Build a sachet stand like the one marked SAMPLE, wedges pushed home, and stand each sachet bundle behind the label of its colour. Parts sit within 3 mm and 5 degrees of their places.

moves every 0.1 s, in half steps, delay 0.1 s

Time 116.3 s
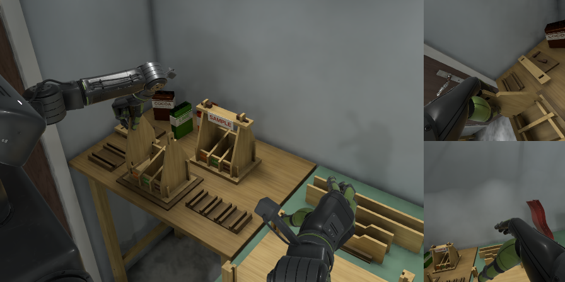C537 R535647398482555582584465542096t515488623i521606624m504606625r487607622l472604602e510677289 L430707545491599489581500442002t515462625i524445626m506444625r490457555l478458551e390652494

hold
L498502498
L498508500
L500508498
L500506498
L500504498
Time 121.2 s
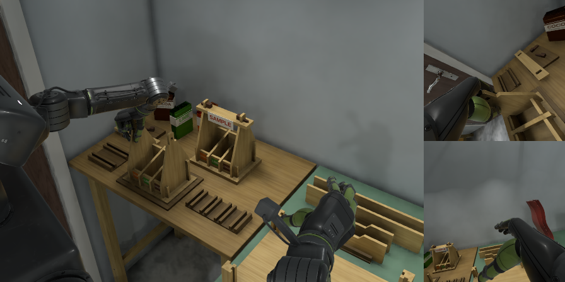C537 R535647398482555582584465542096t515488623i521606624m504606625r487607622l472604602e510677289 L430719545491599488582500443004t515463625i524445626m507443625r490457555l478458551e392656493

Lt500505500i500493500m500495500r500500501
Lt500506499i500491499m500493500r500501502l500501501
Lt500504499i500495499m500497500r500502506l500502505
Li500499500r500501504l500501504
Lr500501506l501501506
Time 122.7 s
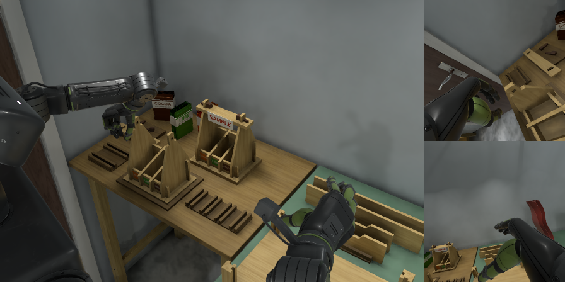C537 R535647398482555582584465542096t515488623i521606624m504606625r487607622l472604602e510677289 L424709536492599489582501443016t515468624i524437626m506438625r490460566l479461560e380653494

hold
hold
hold
L499492494503506497500
L502488491507512492500
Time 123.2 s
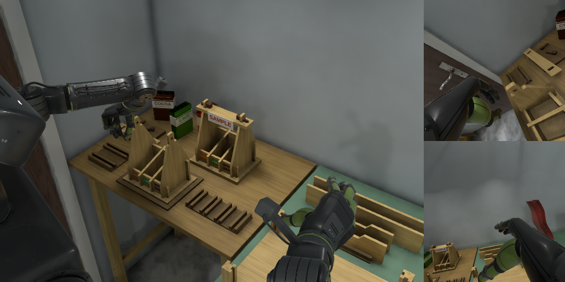C537 R535647398482555582584465542096t515488623i521606624m504606625r487607622l472604602e510677289 L424709536492599489582500442016t515468624i524437626m506438625r490460566l479461560e379653494

L505484487510520490500
L509480484512526487500
L508478482512530487500
L509478484513530487500
L509478484513530487500
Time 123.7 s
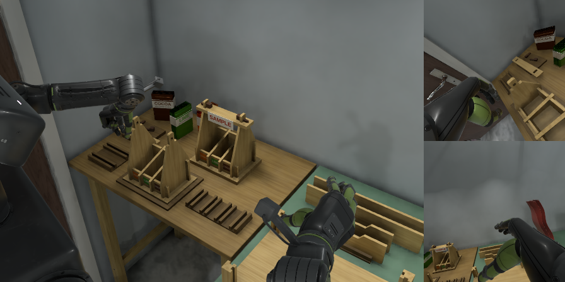C537 R535647398482555582584465542096t515488623i521606624m504606625r487607622l472604602e510677289 L426704532501600500567499426016t515468624i524437626m506438625r490460566l479461560e370651493

L508476482513530487500
L508478482514530489500
L509478484516530490500
L511478483516530490500
L510476481516530490500
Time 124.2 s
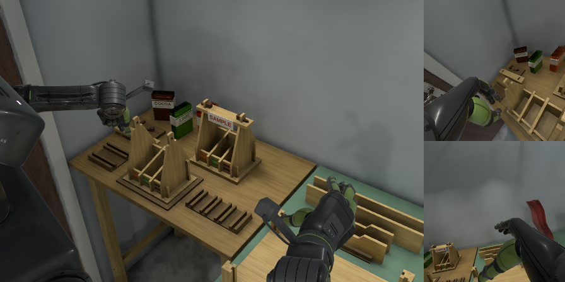C537 R535647398482555582584465542096t515488623i521606624m504606625r487607622l472604602e510677289 L429698529513598512543505410016t515468624i524437626m506438625r490460566l479461560e358648490

L509476484516530490500
L509478484517530492500
L509478484517530494500
L508478482519530494500
L510478481519530494500
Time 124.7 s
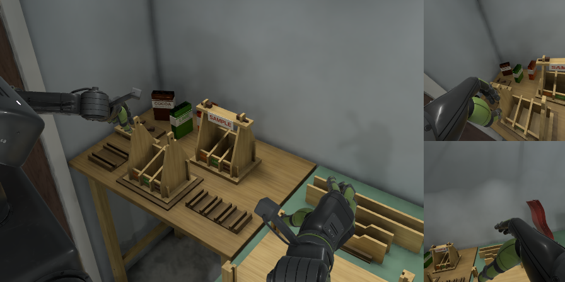C537 R535647398482555582584465542096t515488623i521606624m504606625r487607622l472604602e510677289 L433692525525594521517517403016t515468624i524437626m506438625r490460566l479461560e349645486

L510478481519530494500
L511478483519530494500
L509478484520528496500
L507480486516522497500
L506484489512518497500
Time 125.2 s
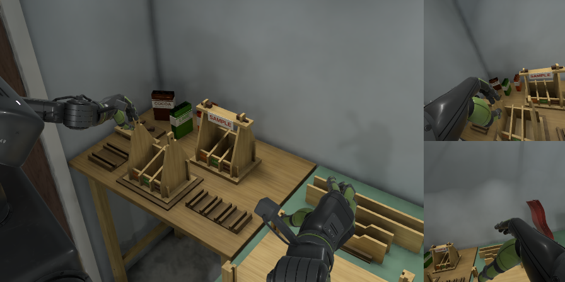C537 R535647398482555582584465542096t515488623i521606624m504606625r487607622l472604602e510677289 L436687521537588529492534406016t515468624i524437626m506438625r490460566l479461560e340642482

hold
hold
hold
B501503495
B505512482
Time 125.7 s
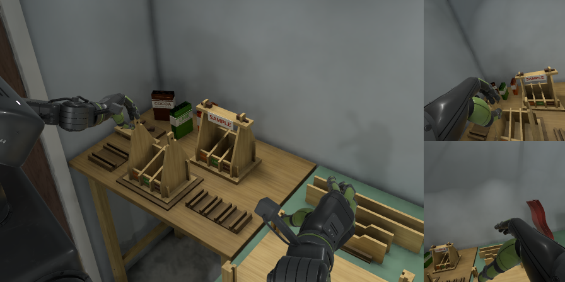C537 R535647398482555582584465542096t515488623i521606624m504606625r487607622l472604602e510677289 L437685520539587530487538408016t515468624i524437626m506438625r490460566l479461560e338641480

L498498500 B510523464
B515533449
B517539441
L500504508500502500500 B517540441
B516535446
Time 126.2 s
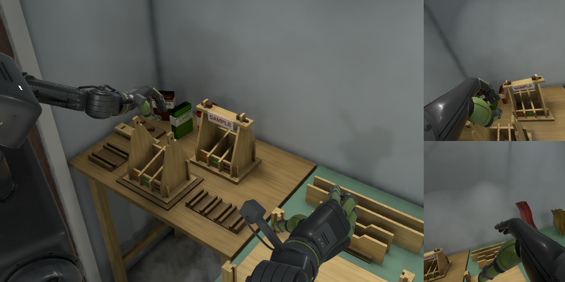C537 R535646394495555583589465528096t515488623i521606624m504606625r487607622l472604602e495677290 L458685530544587524473538412016t515468624i524437626m506438625r490460566l479461560e352641503

B512526459
B506515477
hold
hold
hold
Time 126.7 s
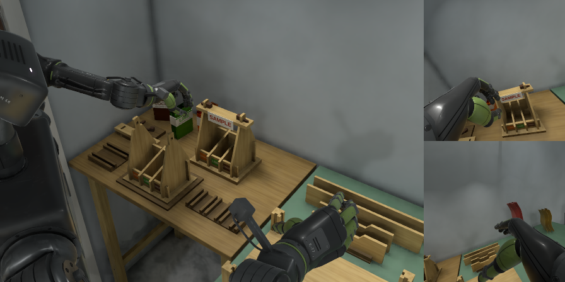C537 R535647391504555584592465519096t515488623i521606624m504606625r487607622l472604602e481677292 L473685534546587519463538415016t515468624i524437626m506438625r490460566l479461560e367641523

hold
hold
hold
hold
hold
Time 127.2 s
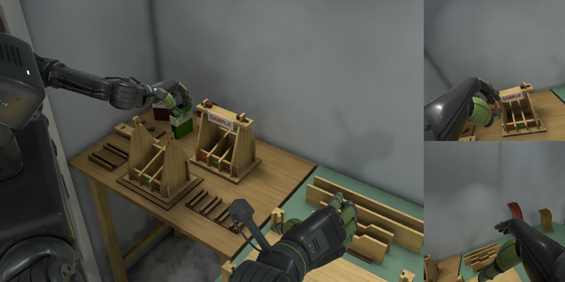C537 R535647391504555583592465519096t515488623i521606624m504606625r487607622l472604602e482677293 L472685534546587519463538415016t515468624i524437626m506438625r490460566l479461560e366641522

hold
L496480499507500505500t500513500i500488499m500488500
L492464508514498509500t500518500i500482499m500482500
L475450526520498514500
L457444544525498519500
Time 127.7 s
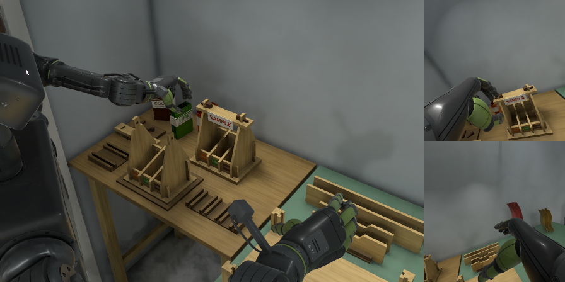C537 R535647391504555583592465519096t515488623i521606624m504606625r487607622l472604602e482677293 L471681536542587525462542418043t515482624i524424625m506424625r490460566l479461560e367640522

L444454562521498520500
L434472574515498519500
L431490579510500518500
L432504581506500517500
L433518578502500516500
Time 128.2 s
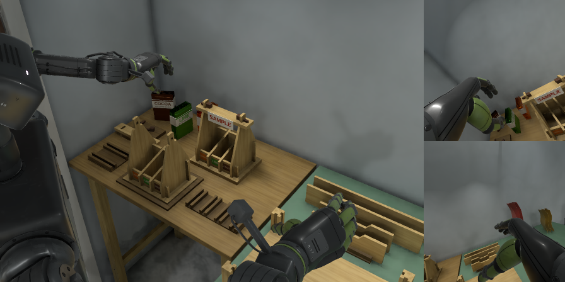C537 R535647391504555584592465519096t515488623i521606624m504606625r487607622l472604602e482677293 L455673555526588539454547425052t515486624i524419625m506420625r490460566l479461560e355634516

L433528578500502516500
L436538573497502515500e478490484
L440548571495502515500
L445558565493502514500
L450568560491500514500
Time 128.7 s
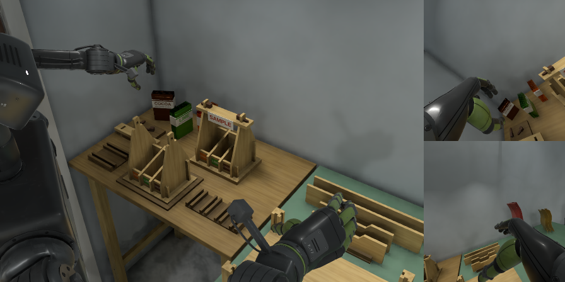C537 R535647391504555584592465519096t515488623i521606624m504606625r487607622l472604602e482677293 L437684576513592536446537425052t515486624i524419625m506420625r490460566l479461560e348630512

L457576555489500515500
L462580549489502515500
L466586542488502513500
L471592535486502511500
L477596528487502513500
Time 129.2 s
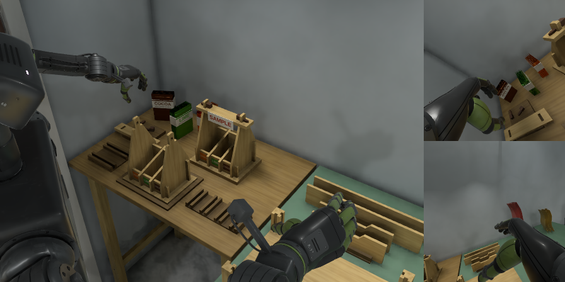C537 R535647391504555583592465519096t515488623i521606624m504606625r487607622l472604602e482677293 L426707590501597525441521422052t515486624i524419625m506420625r490460566l479461560e355632516

L483598524487502513500
L490598519486500511500
L492596512486500509500
L495582505490502508500
L498560502493502506500
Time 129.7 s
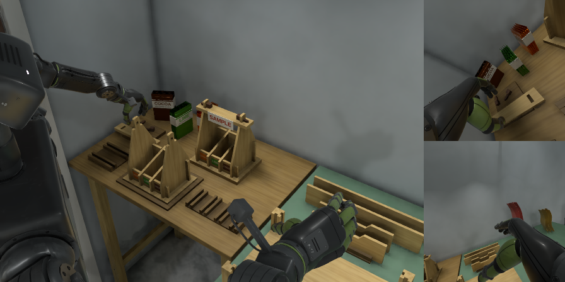C537 R535647391504555583592465519096t515488623i521606624m504606625r487607622l472604602e482677293 L422735595491599511439504421052t515486624i524419625m506420625r490460566l479461560e368644522

L500530500495500503500
L498510498
hold
L500496498
hold
hold
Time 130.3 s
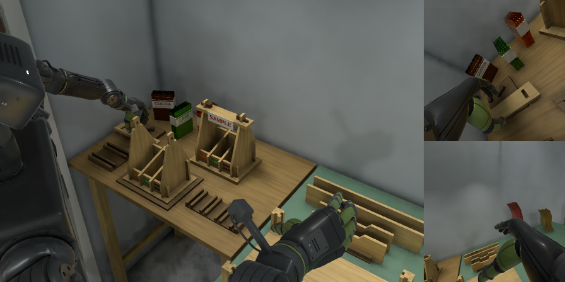C537 R535647391504555583592465519096t515488623i521606624m504606625r487607622l472604602e482677292 L422741595489599508439500421052t515486624i524419625m506420625r490460566l479461560e373649524

hold
hold
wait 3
L497508495
L495520495
L495526495498502500500
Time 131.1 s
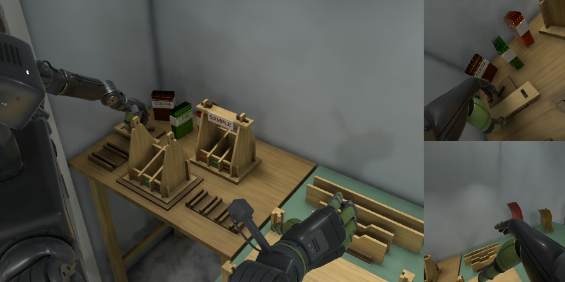C537 R535647391504555583592465519096t515488623i521606624m504606625r487607622l472604602e482677293 L422743594489599508439500421052t515486624i524419625m506420625r490460566l479461560e373650524

L496526499
L496526499500500500500
L496522501
L498512498
L500504498
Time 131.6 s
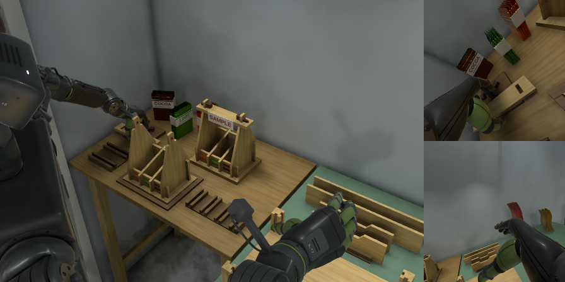C537 R535647391504555583592465519096t515488623i521606624m504606625r487607622l472604602e482677293 L421750595489599507438499421052t515486624i524419625m506420625r490460566l479461560e376655524

L500498498
hold
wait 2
Lt500494500i500505500m500505500
hold
Lm500505500
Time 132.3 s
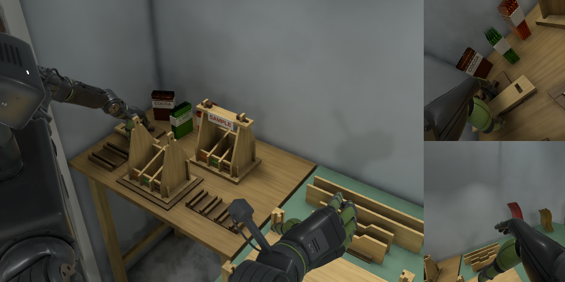C537 R535647391504555583592465519096t515488623i521606624m504606625r487607622l472604602e482677293 L421751595489599507438499421047t515484624i524422625m506422625r490460566l479461560e377655524

Lt500496500i500504500m500505500
Li500504500m500505500
Lt500497500i500504500m500505500
Lt500502501i500504501m500499500
Lt499500500i499499500m500501499
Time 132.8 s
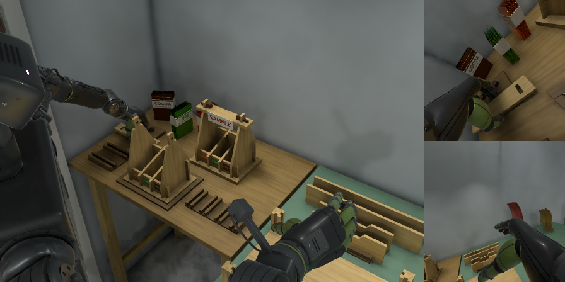C537 R535647391504555583592465519096t515488623i521606624m504606625r487607622l472604602e482677293 L421751595489599507438499421038t515480624i524427625m506428626r490460566l479461560e377655524

Lt500491498i499502499m500505498r500500499l500500499
Lt501481496i499507498m500509497r500500497l500500497
Lt502477495i499511498m500512497l501500497
Lr500500497
Lt501478495i499511498m500513497r500500497l501499497
hold
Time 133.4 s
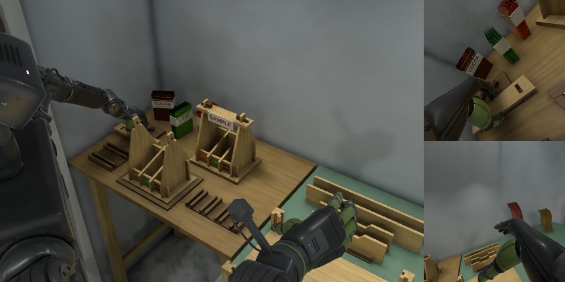C537 R535647391504555583592465519096t515488623i521606624m504606625r487607622l472604602e482677293 L421751595489599507438499421035t515478624i524428625m506429625r491460563l479461557e377655524

Lm499512496r500500497l500500498
Lr499500497l500500498
L500488498
L497474497
L497462497r500499498l500499499
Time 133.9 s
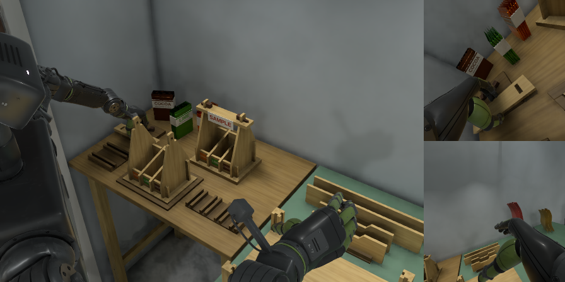C537 R535647391504555583592465519096t515488623i521606624m504606625r487607622l472604602e482677293 L421749595489599507438499421034t515479624i524429625m506429625r490460558l479460553e376655524

L497456497
L500464498
L500478498r500499499l500499499
hold
hold
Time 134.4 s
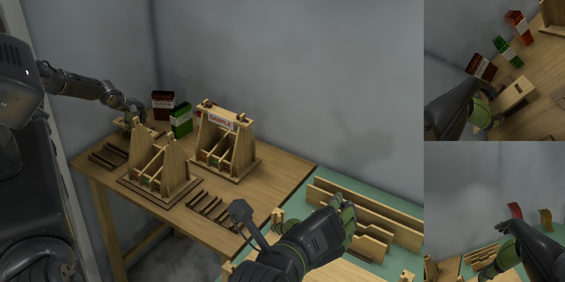C537 R535647391504555583592465519096t515488623i521606624m504606625r487607622l472604602e482677293 L421742595489599508438499421034t515479624i524429625m506429625r490458556l478459551e373650523

Lt502478494r500498499
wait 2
L505476493
L512452487
L516426480
L523412474
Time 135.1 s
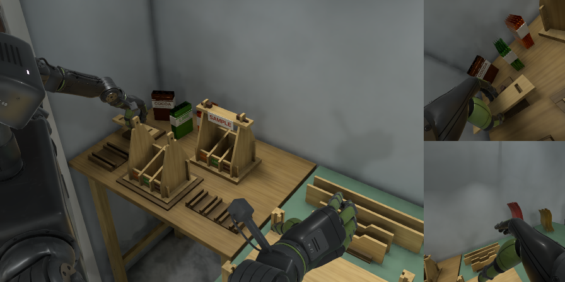C537 R535647391504555583592465519096t515488623i521606624m504606625r487607622l472604602e482677293 L422737594489599508438499421034t515479624i524429625m506429625r490457556l478458551e371647523

L524406470
L528408467
L529408465
L531410462e475486491
L530412461
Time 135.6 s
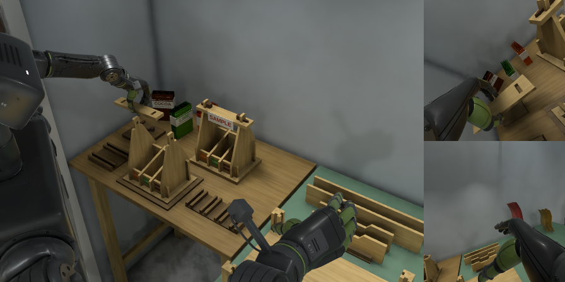C537 R535647391504555583592465519096t515488623i521606624m504606625r487607622l472604602e482677293 L429713586489599508438500421034t515478624i524429625m506429625r490457556l478458551e362637520

L531414456
L532416452
L533418448
L535422443
L538426440
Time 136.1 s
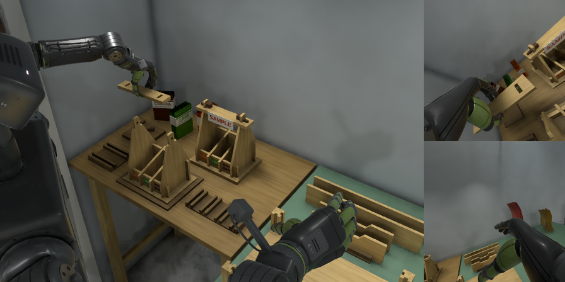C537 R535647391504555583592465519096t515488623i521606624m504606625r487607622l472604602e482677293 L438691575489599509438500421034t515478624i524429625m506429625r490457556l478458551e359635519

L539432436
L540436430
L540444423500500502500
L540456420
L538472414
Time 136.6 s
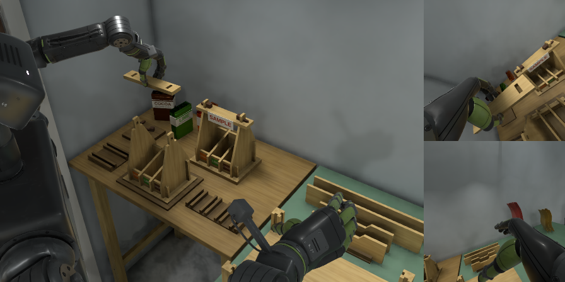C537 R535647391504555583592465519096t515488623i521606624m504606625r487607622l472604602e482677293 L449673557488599509438500421034t515478624i524429625m506429625r490457556l478458551e364637521

L533490411
L517524418502502502500
L500556436
L481578467
L468584495
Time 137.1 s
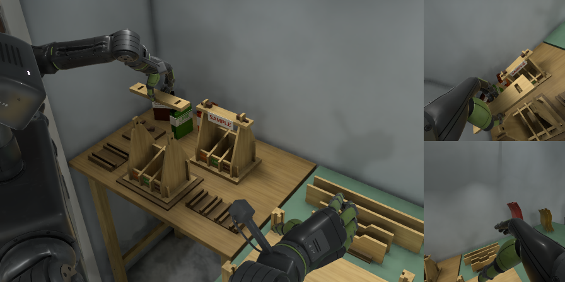C537 R535647391504555584592465519096t515488623i521606624m504606625r487607622l472604602e482677293 L455676536488599511438501422034t515478624i524429625m506429625r490457556l478458551e370640523

L465572510500500500500
L470552513t500478495
L482528510
L493508504
hold
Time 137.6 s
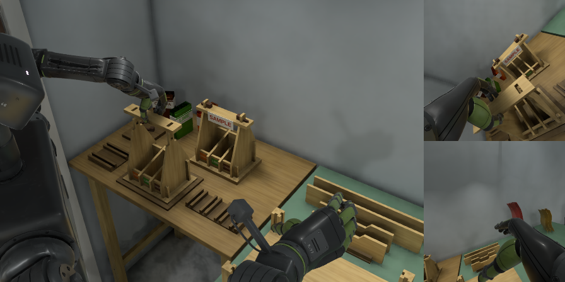C537 R535647391504555583592465519096t515488623i521606624m504606625r487607622l472604602e482677293 L448693537487599510437500422034t515479624i524429625m506429625r490457556l478458551e362636520

hold
hold
L501500496505500505500
L505502493508500510500
L506502490509500512500
L504502491509500512500
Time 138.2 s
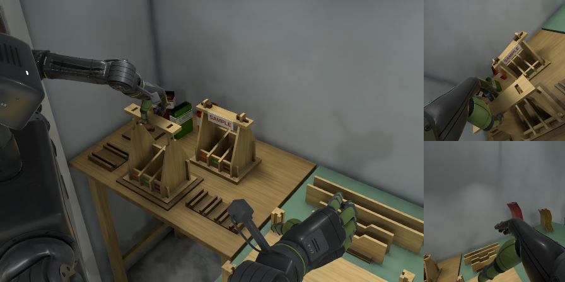C537 R535647391504555584592465519096t515488623i521606624m504606625r487607622l472604602e482677293 L448693537484598513438500422034t514479625i524429625m506429625r490457556l478458551e364638521

L503500493506500509500
hold
L498504498t502478494m500512496
L496510499
L494508501
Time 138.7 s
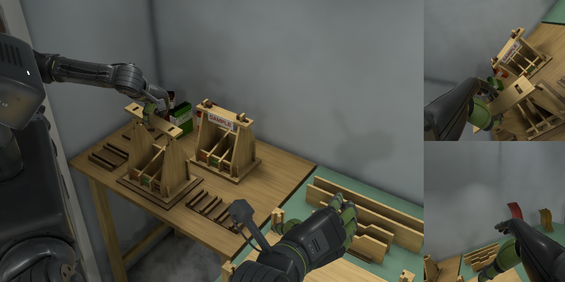C537 R535647391504555584592465519096t515488623i521606624m504606625r487607622l472604602e482677293 L449694536478596518438500422034t514479624i524429625m506429625r490457556l478458551e368641523

L491504504
L489502506
L489502505
L496502499
L503504495
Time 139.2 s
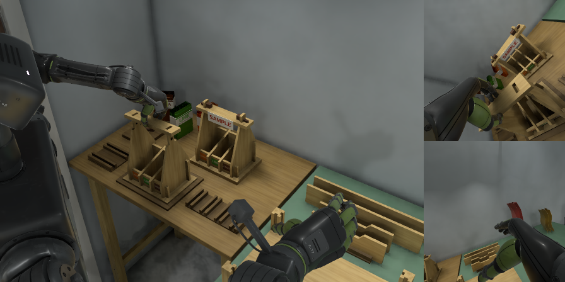C537 R535647391504555583592465519096t515488623i521606624m504606625r487607622l472604602e482677293 L447696538478596517438500422033t514478624i524429625m506431625r490457556l478458551e366639522

L508504492499500496500
L510504490497500495500
L505504493495500495500
L498504498494500493500
L491504504494500493500
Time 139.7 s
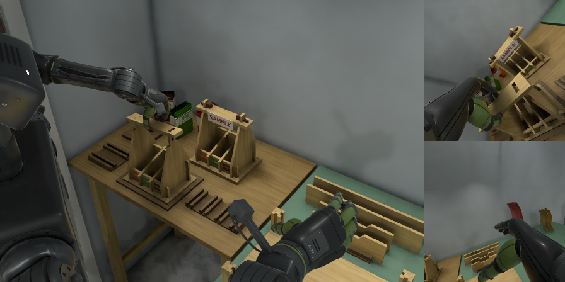C537 R535647391504555584592465519096t515488623i521606624m504606625r487607622l472604602e482677293 L449698536481597516438500422032t514477624i524429625m506431625r490457556l478458551e367640522

L489504505t503479495i498511497
L487506507497500497500
L489504506497500497500
L491506504497500497500
L496506501497500497500
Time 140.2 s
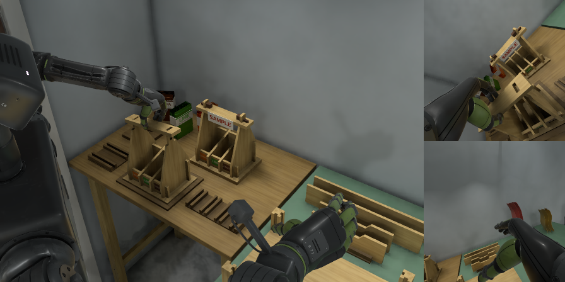C537 R535647390504555584592465519096t515488623i521606624m504606625r487607622l472604602e482677293 L447699538485598513438500422033t515478624i523429625m506431625r490457556l478458551e363637520

L501506496497500497500
L505500495
L505498493498500498500
hold
hold
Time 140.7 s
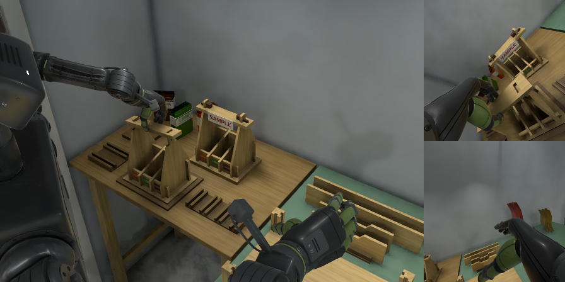C537 R535647391504555583592465519096t515488623i521606624m504606625r487607622l472604602e482677293 L447700537487599510438500422033t515478624i523428625m506431625r490457556l478458551e362636520

hold
L500498498504500501500
L501498496511500504500
L501500494515500505500
L501500494517502504500
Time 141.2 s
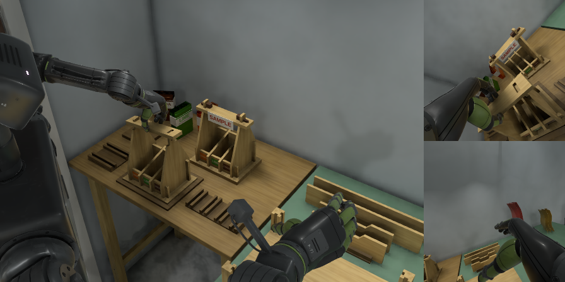C537 R535647391504555583592465519096t515488623i521606624m504606625r487607622l472604602e482677293 L448700537486598515438503422033t515478624i523428625m506431625r490457556l478458551e363637521

L501502496513502503500
L499506496
L498508498
L498508498
L500508498
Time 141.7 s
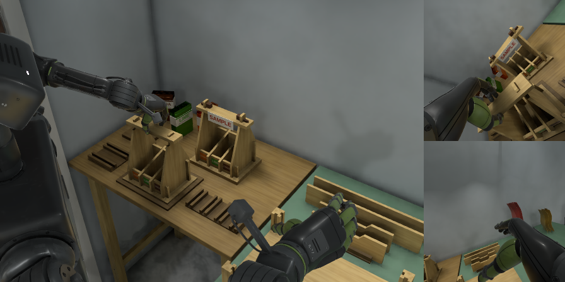C537 R535647391504555583592465519096t515488623i521606624m504606625r487607622l472604602e482677293 L448702537484596522437507423033t515478624i523428625m506431625r490457556l478458551e365639522

L500508498
L498508498
L498508498
L500508498
L500508498
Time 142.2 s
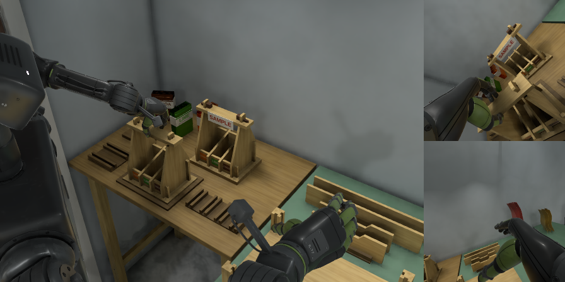C537 R535647391504555584592465519096t515488623i521606624m504606625r487607622l472604602e482677293 L448705537484596522437507423033t515478624i523428625m506431625r490457556l478458551e366640522

L498506498
L498504498
L498504498500500500500
hold
hold
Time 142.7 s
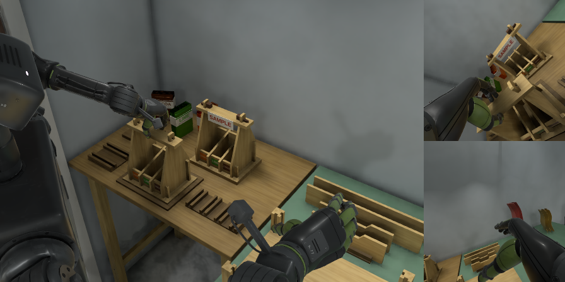C537 R535647390504555584592465519096t515488623i521606624m504606625r487607622l472604602e482677293 L448706536485596523437509423033t515478624i523429625m506431625r490457556l478458551e366640522

L500498500500500500500
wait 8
Lt501489498i500506499m500505498
Lt500501500i500501500m500501500
Lt500502500i500498500m500498500
Lt500504500i500496500m500495500
Lt500508500i500491500m500488500r500501502l500501501
